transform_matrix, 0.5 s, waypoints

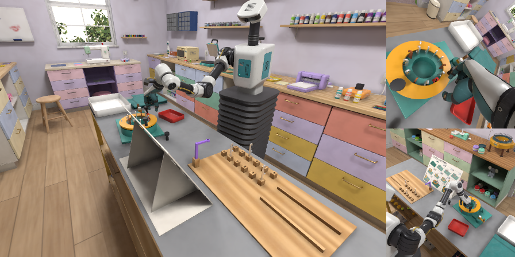R 627 -242 120, -1 8 -100, 16 -98 -8, 25, tips 15 17 124, 17 70 124, 6 43 74, -10 40 66, -21 39 60. Base. Camera 1175 601 504, -64 -61 -46, -69 72 1
matrix: 0.987 0.160 -0.013 0.627 0.160 -0.984 0.082 -0.242 0.000 -0.083 -0.997 0.120; gripper: 0.025; thumb: 0.015 0.017 0.124; index: 0.017 0.070 0.124; middle: 0.006 0.043 0.074; ring: -0.010 0.040 0.066; little: -0.021 0.039 0.060
base: 0.000 0.000 0.000

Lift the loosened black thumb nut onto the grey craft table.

matrix: 1.000 -0.010 0.003 0.625 -0.010 -0.996 0.086 -0.273 0.002 -0.086 -0.996 0.119; gripper: 0.027; index: 0.015 0.076 0.125; little: -0.021 0.039 0.059
